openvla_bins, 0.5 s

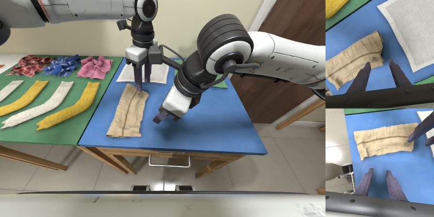R -9 19 376, -37 42 83, 39 -74 55, 39. L -84 -107 483, -13 60 79, 42 -69 59, 54. Base. Head 0 52. Camera 1182, 0 -62 -78

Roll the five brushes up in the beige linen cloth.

198 95 144 136 173 174 78 110 136 114 120 169 169 124 128 128 128 128 128
